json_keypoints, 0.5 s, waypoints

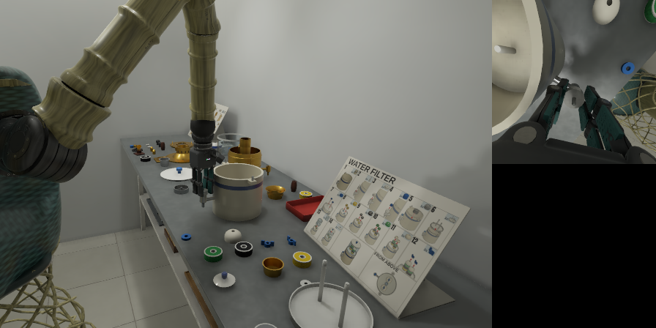R 547 -321 116, 0 0 -100, -94 34 0, 30. Base. Camera -361 -891 557, 87 39 -31, 42 -91 4
{"arm": {"points": [546.9, -320.7, 235.8, 570.5, -329.6, 115.8, 523.1, -312.3, 115.8]}, "base": [0.0, 0.0, 0.000]}

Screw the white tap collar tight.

{"arm": {"points": [546.1, -318.5, 233.5, 576.7, -330.4, 113.5, 515.2, -307.1, 113.6]}, "base": [0.0, 0.0, 0.001]}
